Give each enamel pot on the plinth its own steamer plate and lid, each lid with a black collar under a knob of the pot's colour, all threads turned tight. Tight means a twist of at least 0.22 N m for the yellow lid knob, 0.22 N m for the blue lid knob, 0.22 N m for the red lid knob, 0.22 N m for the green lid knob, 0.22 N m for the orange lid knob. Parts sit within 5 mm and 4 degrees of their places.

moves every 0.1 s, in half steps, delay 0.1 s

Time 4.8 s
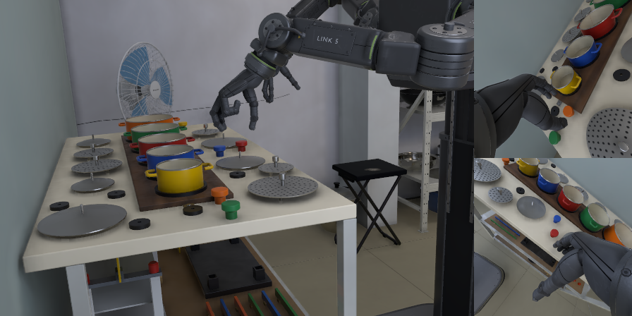C513 R535543623536593492411532467080t513490603i518589604m503590605r489590602l476588586e594460676 L497542496500600500598500480050t513490605i520429606m505428605r492466555l482467549e584510453

R544628494486512461500 L497566618502520501500e460530554
R541628497485516463500 L497566618500520500500e462538561
R540628501484520467500 L497566618502518501500t500501500
R535630504485524471500 L498566616502518501500
R527632507485528476500 L499562606502518501500
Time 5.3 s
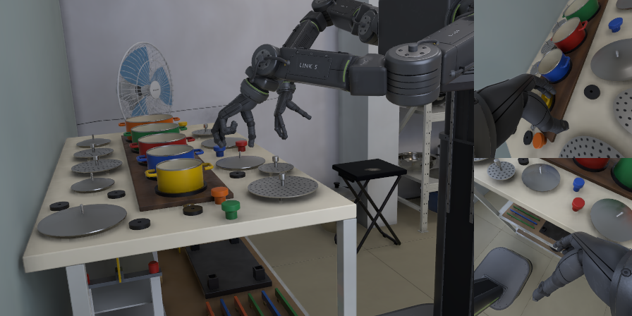C513 R544570622559578477420552471080t513490603i518589604m503590605r489590602l476588586e582476680 L495557521500600500594500467056t513495605i520427606m505426605r492466555l482467549e576518465

R522632510488532479500 L499560593500516500500
R514632514489534483500 L500554566499512502500
R509632516492538487500 L501546540t500498500i500501500m500501500
R502632518493540489500 L502532518t500494500i500502500m500503500
R498626518496540492500 L502518507t500499500i500501500m500501500
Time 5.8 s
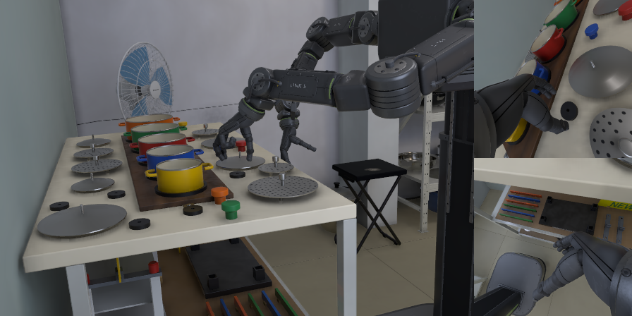C513 R547600624560565453423562487080t513490603i518589604m503590605r489590602l476588586e577502681 L494569537500600500591500458053t513493605i520428606m505427605r492466555l482467549e572525477

R497590514499528497500 L502508501t500494500i500503500m500504500
Lt500502500i500500499m500499500
Li500499500m500499500
hold
Li500499500
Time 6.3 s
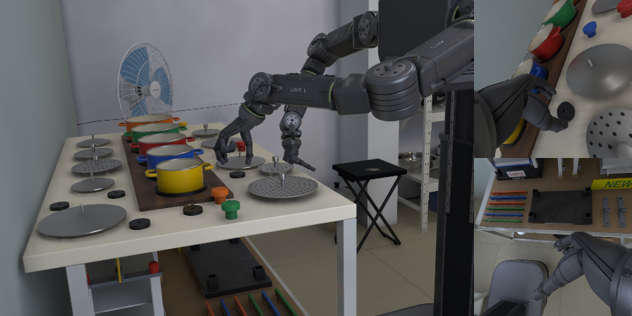C513 R546612626555563445423563496080t513490603i518589604m503590605r489590602l476588586e577511680 L494570538500600500591500458052t513493605i520428605m505428605r492466555l482467549e572526478

hold
hold
hold
R503496499
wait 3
R496540505498516499500 L503514499
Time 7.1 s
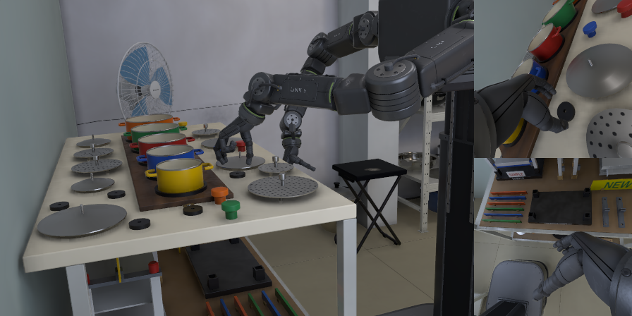C513 R546611626555564446423563496080t513490603i518589604m503590605r489590602l476588586e577510680 L494570538500600500591500458053t513493605i520428605m505428605r492466555l482467549e572526478

R492584512499530497500 L503530499503500499500
R488616517499542497500 L503538499
R489624519501546498500 L503536499
R490622518503546499500 L503526499
R492620516503546499500 L504520499t500498500i500504500m500503500
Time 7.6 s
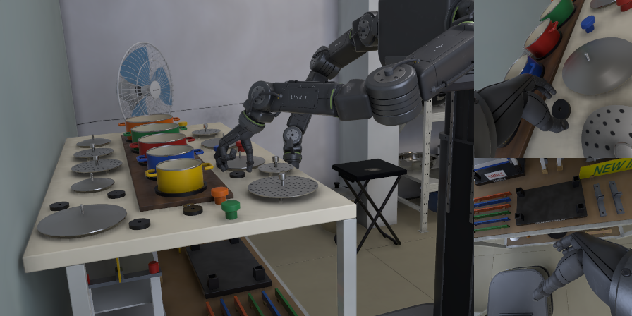C513 R543627628544562435424565510080t513490603i518589604m503590605r489590602l476588586e579524676 L494576538500600501591500458053t513493605i520428605m505428605r492466555l482467549e573528479

R492618510505546498500 L504512499t500492500i500509500m500508500
R496616505505546498500 L503506499t500489500i500512500m500512500
R499614497506546496500 L503506497t500489500i500510500m500512500
R504610489505546493500 Lt500490500i500505500m500505500
R512608477505546491500 Lt500498500i500499500
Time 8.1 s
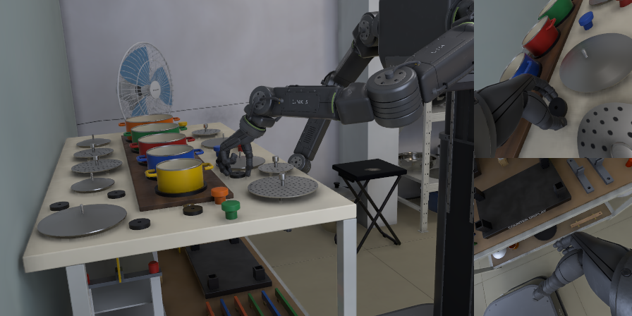C513 R541654629520562424435566537080t513490603i518589604m503590605r489590602l476588586e585549661 L495578538500600501591500458035t512488605i520440605m505439605r492466555l482467549e573529479

R515600469506544489500 Lt500495499i500502500m500502499
R516570474505532493500 Lt501490498i499505499m500505499r500500498l501499498
R508538484 L501506498499500502500t501485497i499508498m500507498
R504514495503506499500 Lr500500497
Lt500485497i500506499m500507498l500500498
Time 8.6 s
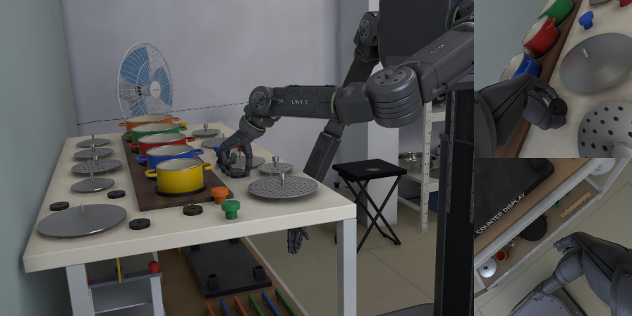C513 R543669625506563422449569552080t513490603i518589604m503590605r489590602l476588586e587560649 L495578538501600501591500458032t513486604i519442605m505441605r492466554l482467548e573529479

Lr500500498
Lr500500498l500500498
hold
R504502495500502500500 L503504499500498500500r500500498l500499498
R513528475500514494500 L503496499500488500500
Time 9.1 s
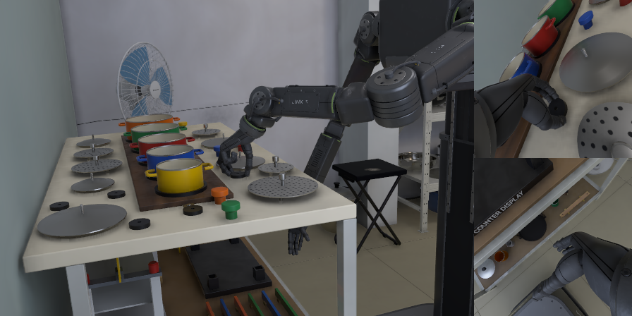C513 R543670625506563423449568552080t513490603i518589604m503590605r489590602l476588586e586560648 L495578538500600500591500458031t513486604i520443605m505441605r492466551l482466545e573529479

R525556452500526487500 L503486499500480500500r500500498l500499498
R533564435501530485500 L503468503
R538558428502528484500 L504452514t501490499i499503500m500505499r500499498e489478500
R533542437503522486500 L507444541499502502500
R526528450501516490500e490516431 L509444571500506500500i499504499
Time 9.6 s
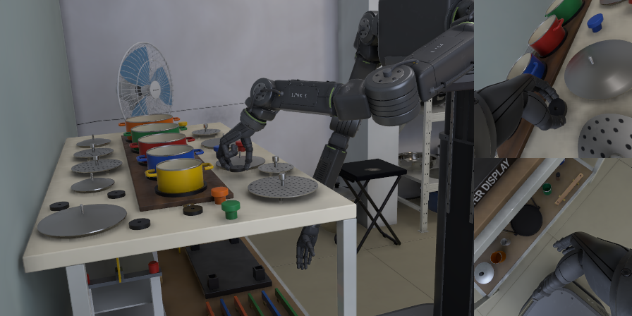C513 R548680614498563422465572559080t513490603i518589604m503590605r489590602l476588586e586566635 L495573539500600500594500466032t512486604i520442605m505441605r492466548l482465543e572528480

R515516469e491508454 L509448596500510500500r499499499
Re495504473 L509454607500510500500
R504502495 L510466603500510500500
L510478593500510500500
L508496567
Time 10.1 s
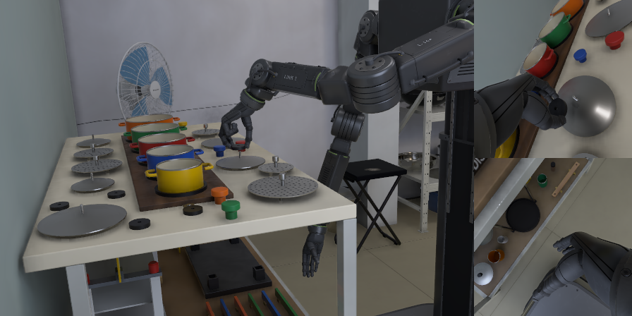C513 R550683609496563423471573561080t513490603i518589604m503590605r489590602l476588586e585569626 L496564559501600500592499460032t513486604i520442605m505441605r491465547l482465543e567524490

L505512540e494496530
L505518517e493490513
L502514505e495488502
Le498492499
hold
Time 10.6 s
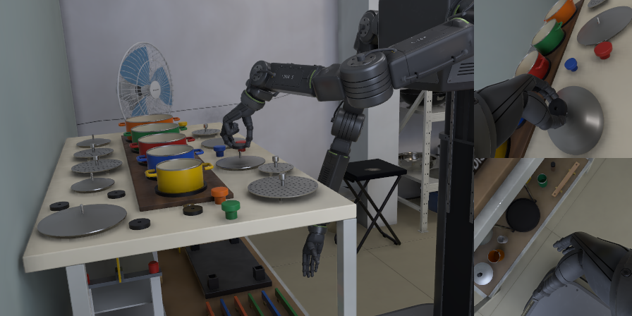C513 R550683609496563423470573561080t513490603i518589604m503590605r489590602l476588586e585569626 L497566566501600500591499458032t513486604i520442605m505441605r491465547l482465543e564522496

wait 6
L503498497
hold
hold
hold
hold
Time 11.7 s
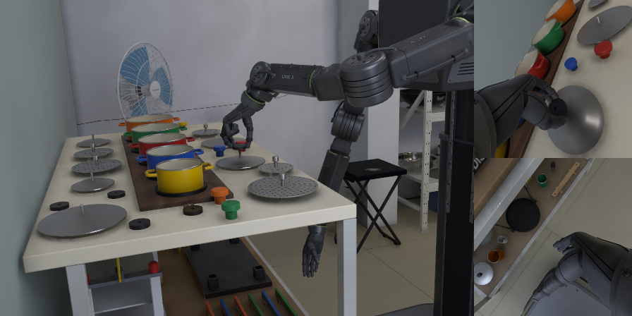C513 R550683609496563423470573561080t513490603i518589604m503590605r489590602l476588586e585569625 L497566566501600500591500458032t513486604i520442605m505441605r491465547l482465543e564521496

L504502499
L504504499501500503500
L504508499
L503510499
L503512499
L503514499
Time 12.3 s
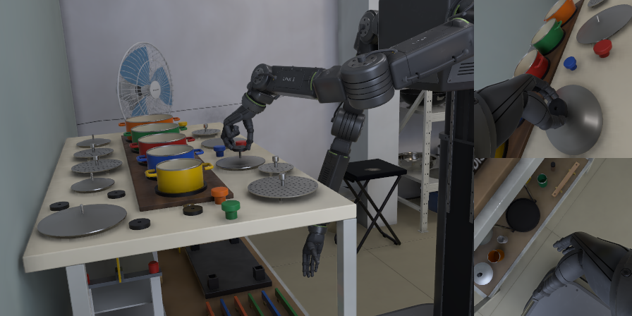C513 R550683609496563423470573561080t513490603i518589604m503590605r489590602l476588586e585569625 L497568566500600501591501458032t513486604i520442605m505441605r491465547l482465543e565522496

L503514499
L503514499
L503512499e496498505
L503512499t502490499m499506498r500499500e496490501
L503512499e496490501
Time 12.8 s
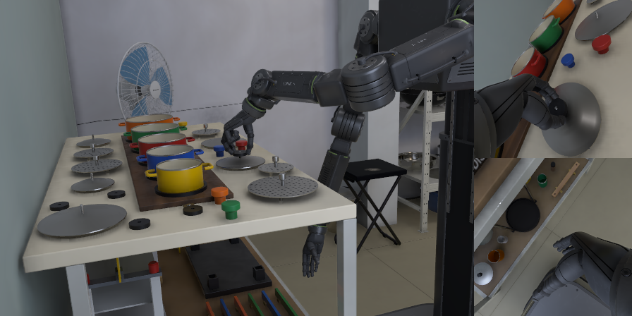C513 R550683609496563423471573561080t513490603i518589604m503590605r489590602l476588586e585569626 L497571566500600500591501458032t513486604i520442605m505441605r491465547l482465543e565523496

L503512499e497492501
Re498500499
hold
hold
Lt499490498
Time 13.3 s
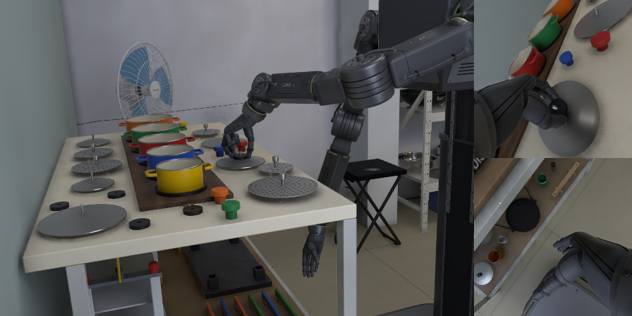C513 R550683609496563423470573561080t513490603i518589604m503590605r489590602l476588586e585569626 L497573566500600501591501458032t514486605i520442605m504441605r491464547l482465543e565522496

hold
hold
L503498499498504499500t500495500i500502500m500503499
L503498499498506499500t501500500i500499500m500501500
Lt501501500m500499500
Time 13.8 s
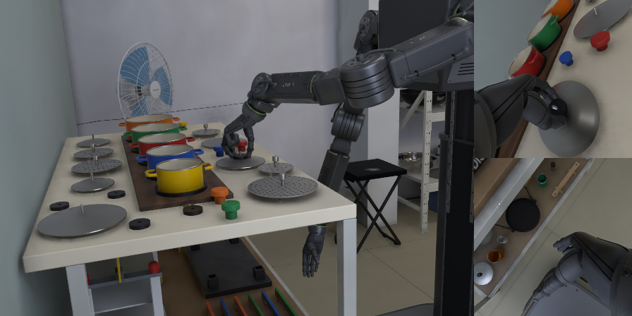C513 R550683609496563423470573561080t513490603i518589604m503590605r489590602l476588586e585569626 L497573566500600500590500457032t513486605i520442605m504441605r491464547l482465543e565522496

Lt501501500i500498500m500498500
L503496499t500502500i500498500m500497500
L503490499t500503500i500497500m500497500
L504470495t499507500i500490500m500490500r500500501l500500501
L507452486t499495500i500499500m501500500r500502508l501502507
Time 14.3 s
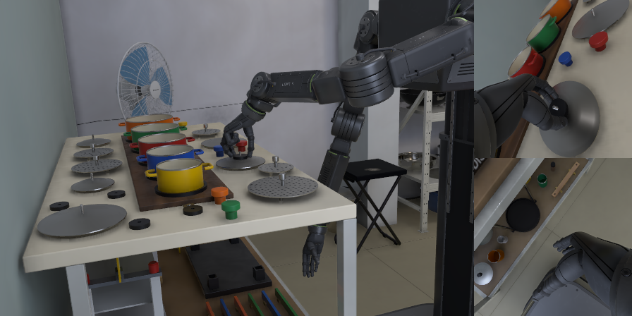C513 R550683609496563423470573561080t513490603i518589604m503590605r489590602l476588586e585569626 L497572566500600500590500456039t514490605i520438605m504437605r491464547l482465543e564522496

L518444455i500503500m501503500
L530450420t500488499i500508499m500508499r500501505l500501504e516476412
L538462391500498500500t500497500i500502500m500502500r500500502l500500502
L544476374t500496500i500501500m500501500
L546484368t499501500i500498500m500499500
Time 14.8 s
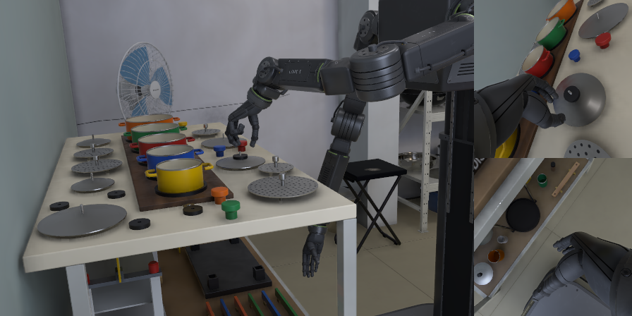C513 R550683609496563423470573561080t513490603i518589604m503590605r489590602l476588586e585569626 L501563553499600500590500456030t513483604i520440605m505439605r491466555l482467550e566518484

L547488366i500499500m500499500
L549488367e569486393
L548488369e574480399
L546490368501498498500
L546490368
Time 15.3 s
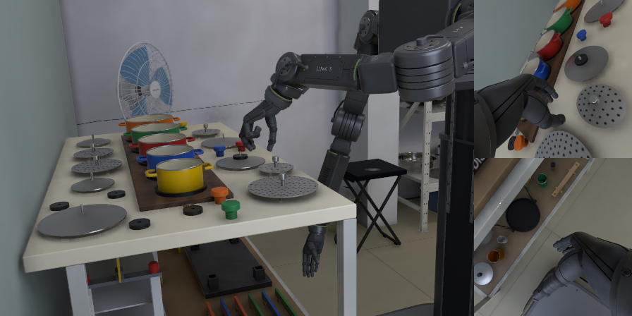C513 R550683609496563423470573561080t513490603i518589604m503590605r489590602l476588586e585569626 L510560525499600500590501457032t512483604i520439605m505438605r491466555l482467550e580516460

L543492377
L540498391
L531510418
L521518446
L510520472
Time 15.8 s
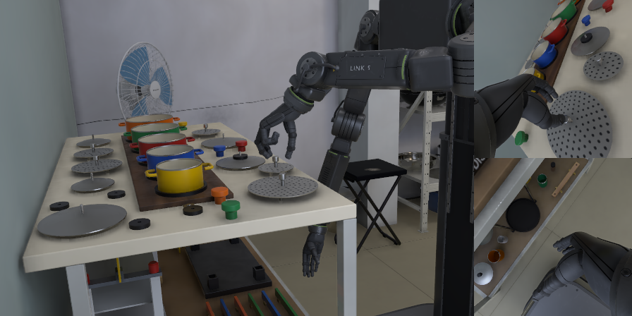C513 R550683609496563423470573562080t513490603i518589604m503590605r489590602l476588586e585569626 L518561502500600500591500457032t512483604i520439605m505438605r491466555l482467550e598513444

L504514489
L503508497
hold
hold
hold
hold
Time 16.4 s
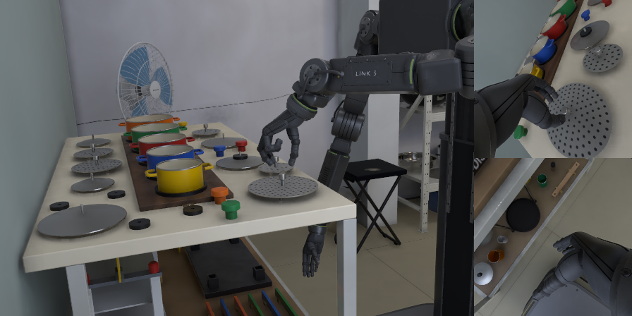C513 R550683609496563423470573562080t513490603i518589604m503590605r489590602l476588586e585569626 L519563500500600500591500458032t512483604i520439605m505438605r491466555l482467550e599514444

hold
L501498503
hold
L501500503
L501500503
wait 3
L502512501
L502524501
L502532501
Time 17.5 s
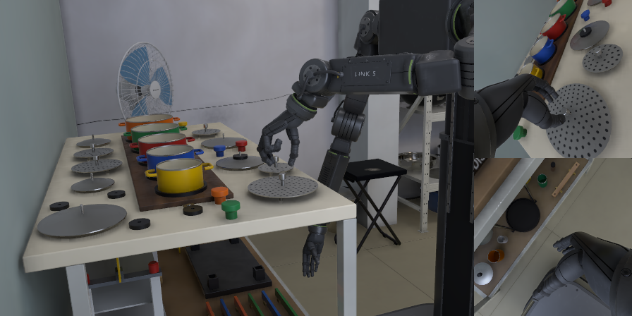C513 R550683609496563423470573562080t513490603i518589604m503590605r489590602l476588586e585569626 L519563501500600500591500458032t512483604i520439605m505438605r491466555l482467550e598514444

L500530500499500502500
L502526501
L502520501t500497500i500502500m500502500
L502512501t500495500i500504500m500504500
L502506501i500504500m500504500
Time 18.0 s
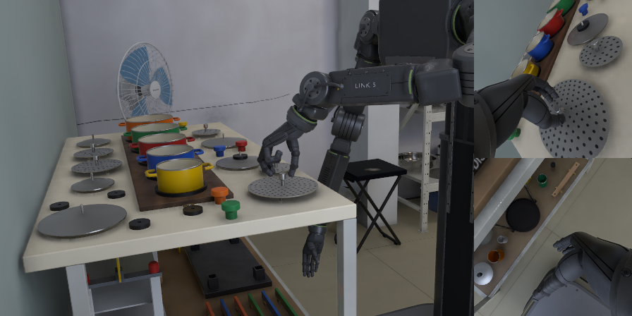C513 R550683609496563423470573562080t513490603i518589604m503590605r489590602l476588586e585569626 L519569501500600500591500458031t512483604i520439605m505439605r491466555l482467550e599517445

Lt500496500i500504500m500504500
Lt500496500i500504500m500504500
Lt500496500i500504500m500504500
Lt500496500i500504500m500504500
Lt500502500i500504500m500504500
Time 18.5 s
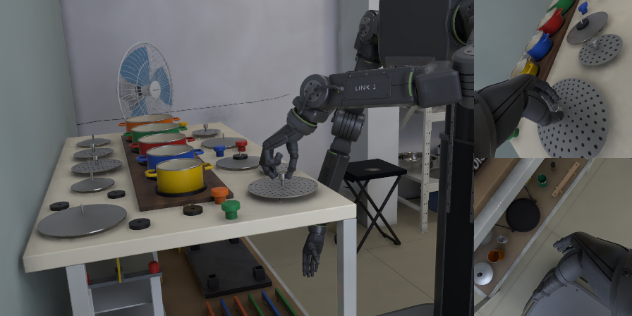C513 R550683609496563423470573562080t513490603i518589604m503590605r489590602l476588586e585569626 L519570501500600500591500458019t513476604i520445605m505445605r491466555l482467550e599518445

Li500504500m500505500
Li500505500m500505500
Lt500496500i500501500m500500499
Lt501490498i499502499m500501499r500500499l500500499
Lt501484496i499504498m500504498r500500497l501500498
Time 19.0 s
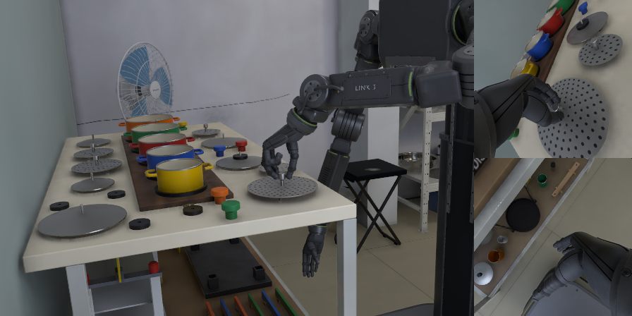C513 R550683609496563423470573562080t513490603i518589604m503590605r489590602l476588586e585569626 L519570501500600500591500458013t513476604i520451605m505450605r491466555l482467550e599518445

Lt501485495i499506498m500506498
L502498501500498500500t500494498i500503499m500503499r500500499
L502498501500494500500t500502501i500500501m500499500r500500502l500500501
Lt500503501i500499500r500500502
L502498501500496500500t500504500i500498500m500498500
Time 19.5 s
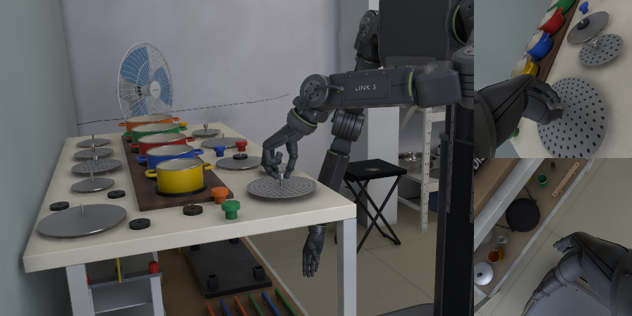C513 R550683609496563423470573562080t513490603i518589604m503590605r489590602l476588586e585569626 L519570501500600500591500459010t513473604i520451605m505450605r492466553l483467549e599518445

L502496501t500503500i500497500m500497500l500500501
Lt500504500i500497500m500496500
L502486501t500508500i500490500m500491500
L502472501t500506500e495480496
L502456501500502500500r500500501
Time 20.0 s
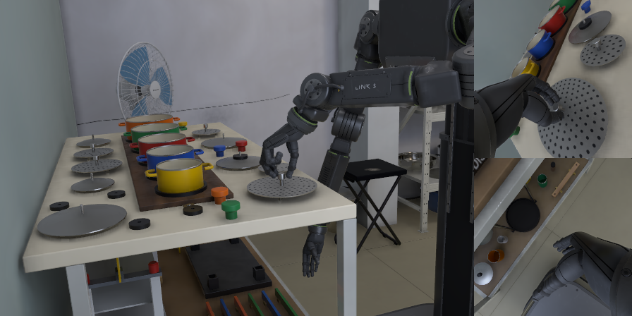C513 R550683609496563423470573562080t513490603i518589604m503590605r489590602l476588586e585569626 L519569501500600500592500460021t513479604i520446605m505445605r492466555l482467550e599518445

L500444500m500497500
L501452503500504500500i500499500
L501478503
L502502501
L500512500
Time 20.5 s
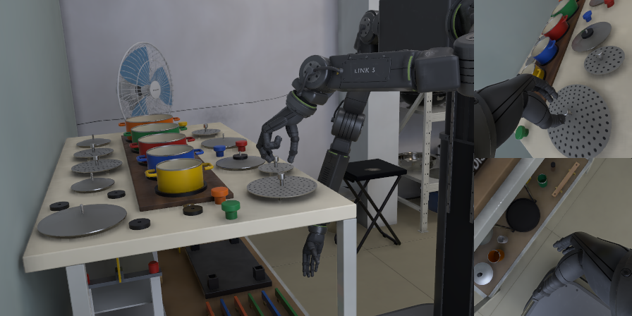C513 R550683609496563423470573561080t513490603i518589604m503590605r489590602l476588586e585569626 L519561501500600500591500459032t512483604i520439605m505438605r492466556l482467550e598513444

hold
L502504501
hold
hold
hold
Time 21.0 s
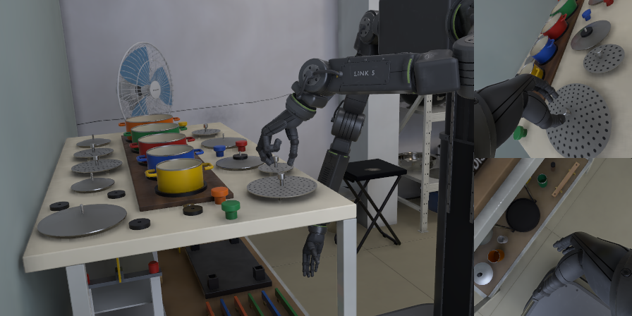C513 R550683609496563423470573562080t513490603i518589604m503590605r489590602l476588586e585569626 L518563501500600500591500458032t512483604i520439605m505438605r492466556l482467550e598514444

L502512501
L500524500
L502532501
L502532501
L502526501
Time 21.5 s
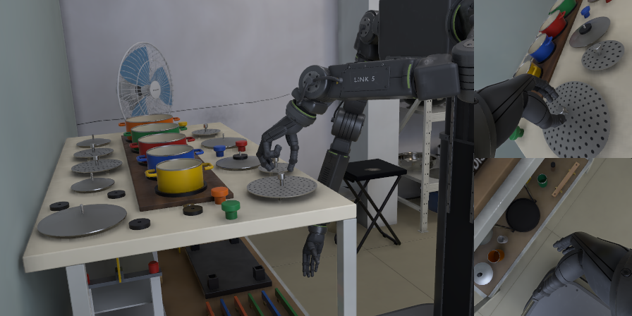C513 R550683609496563423470573562080t513490603i518589604m503590605r489590602l476588586e585569626 L518567501500600500591500458032t512483604i520439605m505438605r492466556l482467550e598515445

L502518501t500497500i500503500m500502500
L501512503t500495500i500505500m500504500
Lt500495500i500505500
L502502501t500495500i500505500m500504501
Lt500496500i500505500m500504500
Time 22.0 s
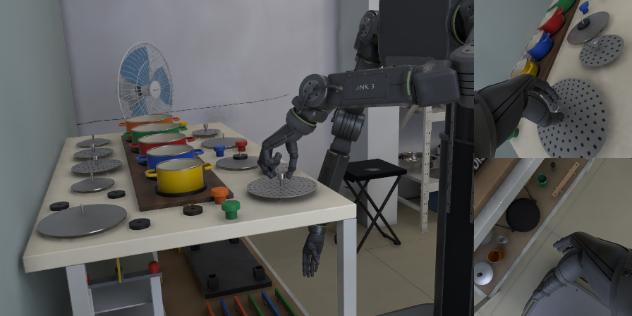C513 R550683609496563423470573562080t513490603i518589604m503590605r489590602l476588586e585569626 L518570501500600500591500458022t513478604i520444605m505442605r492466556l482467550e598517445

Lt500496500i500505500m500504500
Lt500496500i500505500m500505500
Lt500501500i500505500m500505500
Lm500505500
Lt500498500i500501500m500501500
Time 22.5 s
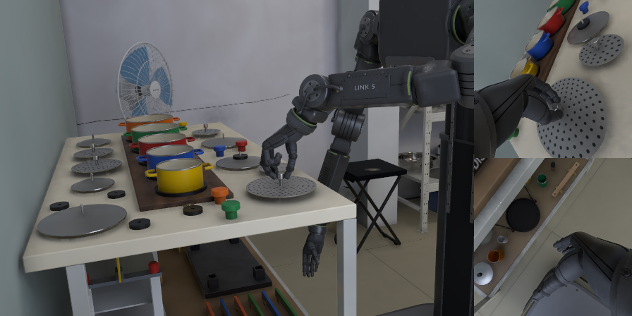C513 R550683609496563423470573562080t513490603i518589604m503590605r489590602l476588586e585569626 L518570501500600500591500458013t513475605i520451606m505449605r492466556l482467550e598517445

Lt501491498i499503499m500502499r500500499l500500499
Lt501485496i499505498m500504498r500500497l501500498
Lt501484495i498507497m499506497
L499488502501500498500t501486496l501500498
L495468507i498508497m500507497r500500498l501500498
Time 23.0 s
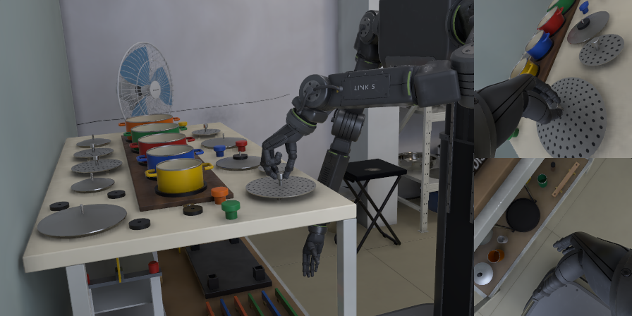C513 R550683609496563423470573562080t513490603i518589604m503590605r489590602l476588586e585569626 L518570501500600500591500458008t512472604i520452605m505450605r492466553l483467548e598517445

L483446517500498500500m500507497r500500498
L467428533500498500500r500500498l500500498
L451416544
L440410555500498500500r500500498l500500498
L438414557500496500500e428460549
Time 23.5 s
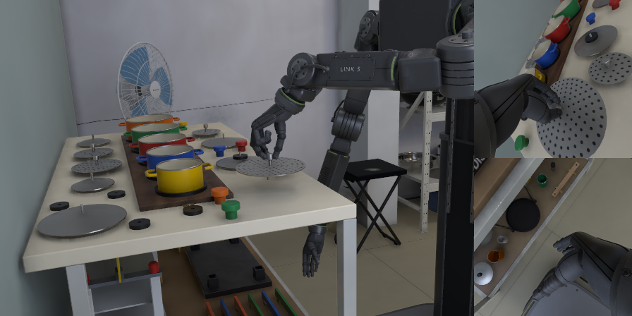C513 R550683609496563423470573562080t513490603i518589604m503590605r489590602l476588586e585569626 L512558506501600500591500459008t512472604i519452605m505450605r492466551l482467546e592514448

Re498500493 L443422554
L453434545r500499498l500499499
L464448536
L477464524
L489478513499500502500
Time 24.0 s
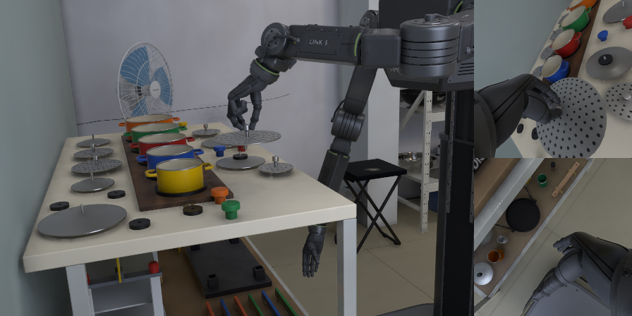C513 R550683609496563423470573561080t513490603i518589604m503590605r489590602l476588586e585569626 L501543516501600500592499461008t512472604i519452605m505450605r492466548l482466544e579506458

hold
Lr500499499l500499499
L503498499
hold
hold
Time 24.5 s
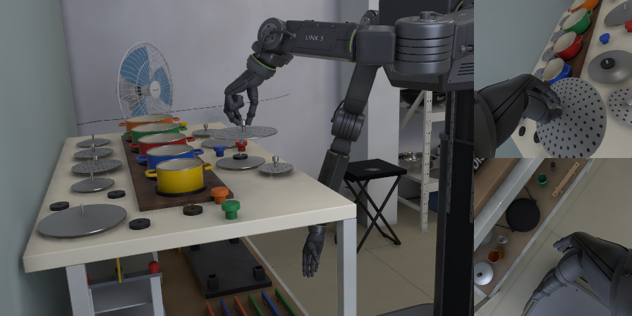C513 R550683609496563423470573561080t513490603i518589604m503590605r489590602l476588586e585569626 L500542517501600500592499461008t512472604i519452605m505450605r492465547l482465543e578505459

hold
L503500499
hold
hold
L503498499
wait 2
B501498499
B503492497
B506483493
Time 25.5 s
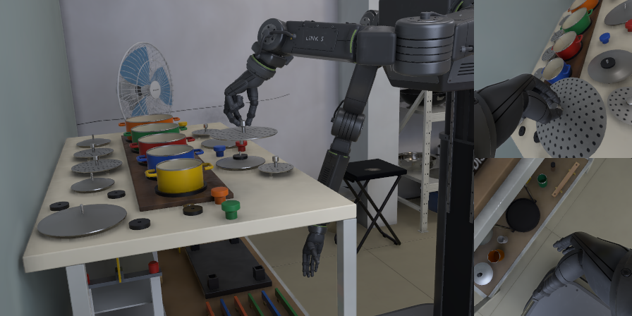C513 R550683610496563423470573562080t513490603i518589604m503590605r489590602l476588586e585569626 L500543517500600500592500461008t512472604i519452605m505450605r492465547l482465543e578505459

B510474489
B513466485
B515459482
B517452479
B520446477
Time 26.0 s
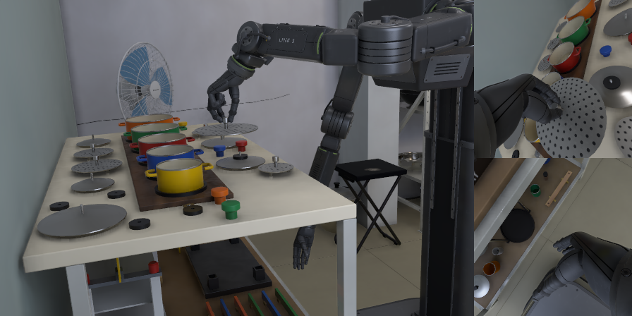C513 R542683626493564423473573563080t513490603i518589604m503590605r489590602l476588586e578569641 L488543536501600500590500457008t512472604i519452605m505450605r492465547l482465543e563505475

Lt500486495r499499499 B521442475
B522438473
B523436472
B523435472
B523436472
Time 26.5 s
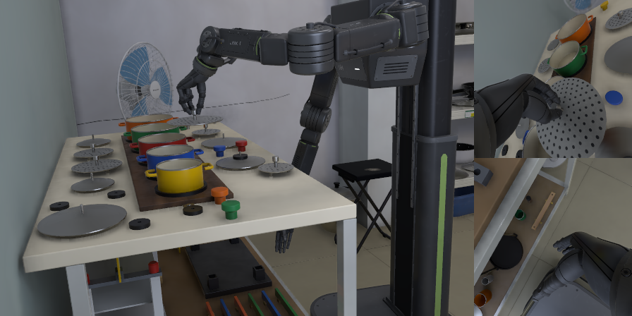C513 R528683667485563424480573565080t513490603i518589604m503590605r489590602l476588586e563569682 L464543583501600500585499447008t511472604i519452605m505450605r491464547l482465543e529505518

B522438473
B521441474
B520444476
B519450478
B516456481
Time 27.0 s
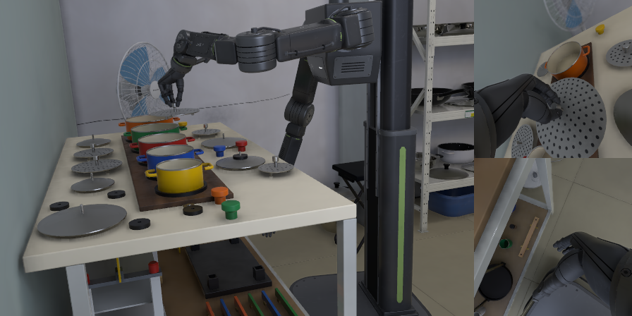C513 R519683702478563426486573567080t513490603i518589604m503590605r489590602l476588586e557569709 L448543625501600500580499440008t511472604i519452605m505450605r491464547l482465543e509505549

B513463484
B511471488
B508480491
B504489495
hold
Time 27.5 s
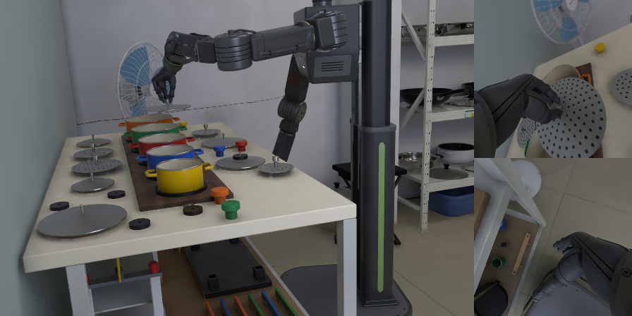C513 R515683725474563427490573567080t513490603i518589604m503590605r489590602l476588586e553569731 L439543652501600500576499435008t511472604i519452605m505450605r491464547l482465543e496505573

hold
hold
hold
hold
hold
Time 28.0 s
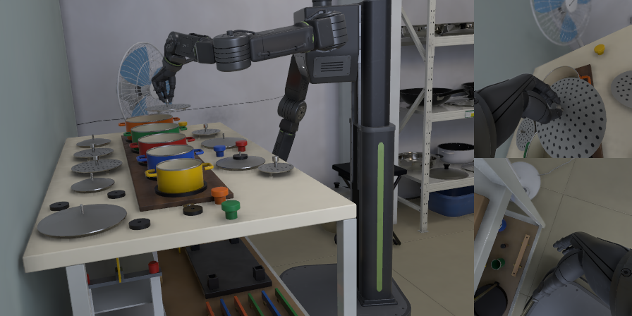C513 R515683725473564427490573568080t513490603i518589604m503590605r489590602l476588586e553569730 L439543652500600500576500435008t511472604i519452605m505450605r491464547l482465543e496505573

hold
hold
L493484508
L478472520t502487495i499507497
L451476542
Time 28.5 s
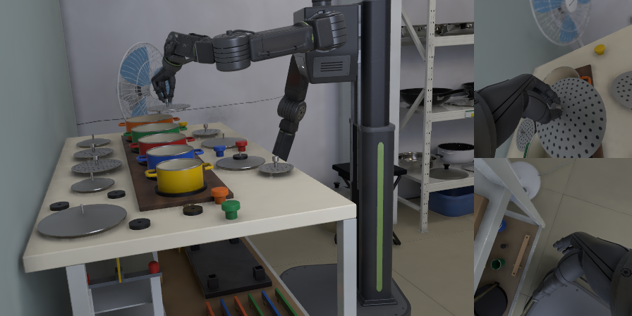C513 R515683725473563427490573568080t513490603i518589604m503590605r489590602l476588586e553569730 L439542652500600500576500435008t511472604i519452605m505450605r491464547l482465543e496505574

L427492563501498503500
L415508572
L419518569
L440526551499498502500
L463530534
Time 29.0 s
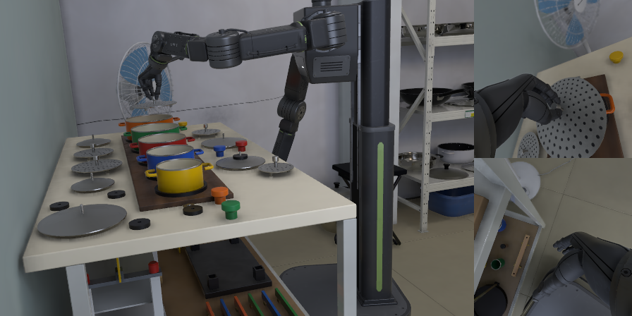C513 R515683725473563427490573568080t513490603i518589604m503590605r489590602l476588586e553569730 L425541664501600500577500436008t512472604i520452605m505450605r491464547l482465543e491504592

L482524515
L494516506
hold
hold
L503500499
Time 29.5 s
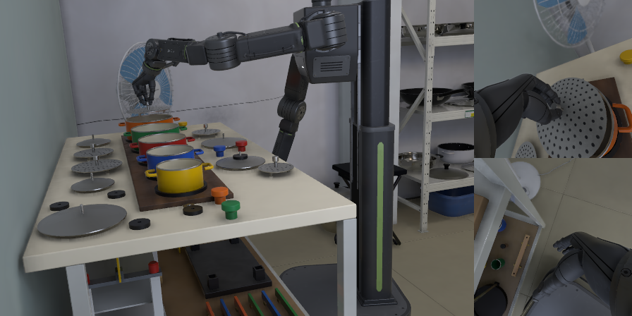C513 R515683725473563427490573567080t513490603i518589604m503590605r489590602l476588586e553569730 L420546668500600500577500436008t512472604i520452605m505450605r491464547l482465543e490506600

hold
hold
hold
L503508497
L503520497
L503534497
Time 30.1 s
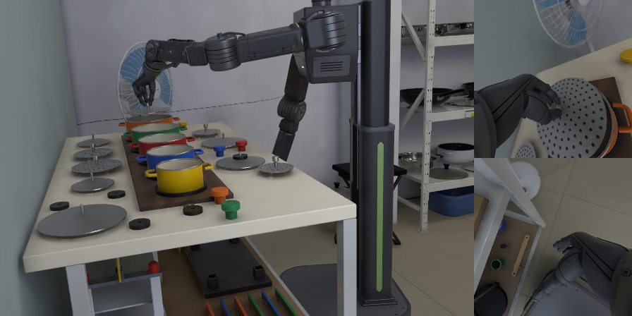C513 R515683725473563427490573567080t513490603i518589604m503590605r489590602l476588586e553569730 L419547668500600500577500436008t512472604i520452605m505450605r491464547l482465543e490506600

L503544497
L503554497
L503560499
L503558499e505524510
L504554499e505522510
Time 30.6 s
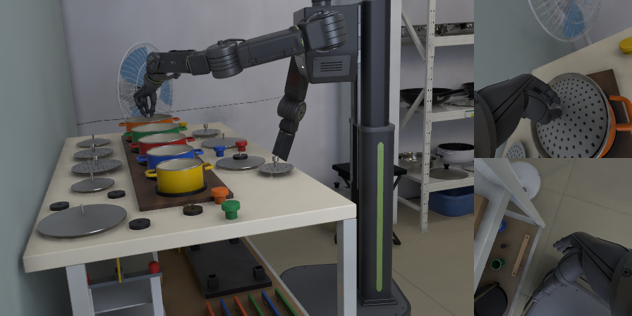C513 R515683725473563427490573567080t513490603i518589604m503590605r489590602l476588586e553569730 L419558668500600500577500436008t512472604i520452605m505450605r491464547l482465543e491511601

Re498500499 L503544499e504518508
L503534497
L503522497
L503512499
hold
